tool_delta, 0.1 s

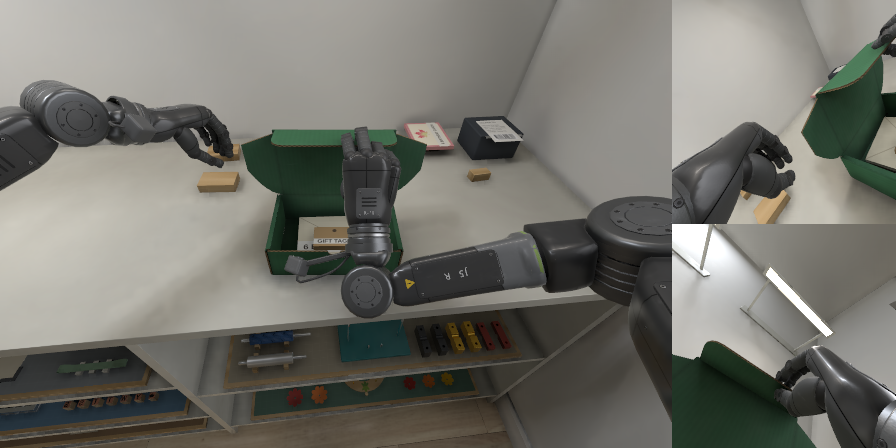R 29 238 415, -2 -4 100, 0 -100 -4, 0, tips 16 43 124, 26 54 125, 7 54 125, -11 43 56, -22 41 51. L -214 300 480, 30 92 25, -45 37 -81, 9, tips 15 -35 124, 21 -59 126, 4 -59 125, -12 -60 122, -28 -62 109. Base. Head 0 36. Camera 1275, 0 71 71, 100 0 0

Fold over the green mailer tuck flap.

R500490495501499499500t500505498i499498499m500497499r500500500l501499501 L500500501500500500501t500500500i500500500m500500500r500500500l500500500 B500500500 E501500
